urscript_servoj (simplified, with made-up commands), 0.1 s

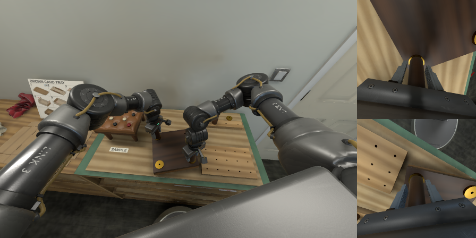R joints 81 24 -111 121 -73 -20 165, 383 -171 112, 0 0 -100, -33 94 0, 47. L joints 89 -14 -131 55 -54 21 -146, 580 -12 112, 0 0 -100, -74 67 0, 47. Torso joints 901. Base. Head -16 49. Camera 126 -22 744, 63 -18 -75, -27 -96 0
right: servoj([1.4106, 0.4276, -1.9298, 2.1070, -1.2714, -0.3411, 2.8844])
right: rq_move(146)
left: servoj([1.5505, -0.2475, -2.2943, 0.9519, -0.9426, 0.3724, -2.5503])
left: rq_move(147)
set_torso([0.901])
set_base([0.000, 0.000, 0.0000])
set_head([-0.2771, 0.8499])

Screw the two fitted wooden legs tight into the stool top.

right: servoj([1.4300, 0.4193, -1.9638, 2.1080, -1.2398, -0.3377, 2.4513])
left: servoj([1.5094, -0.2341, -2.1920, 0.9004, -1.0398, 0.3107, -2.2309])
set_base([0.000, 0.000, 0.0001])
